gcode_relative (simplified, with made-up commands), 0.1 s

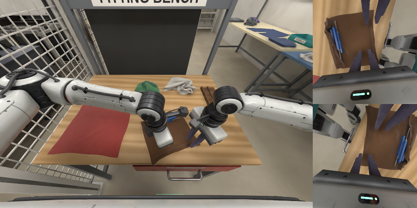R 330 -156 906, -5 13 -99, 94 34 0, 24. L 330 -32 916, 6 -17 -98, -94 -34 0, 24. Base. Head 0 49. Camera 148 0 1368, 66 0 -75, 0 -100 0

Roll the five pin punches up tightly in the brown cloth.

T1 G91 G1 X-0.3 Y0.2 Z-1.8
T2 G91 G1 X-12.9 Y-0.8 Z-4.5 A0.7 B-0.2 C0.3 S24.2
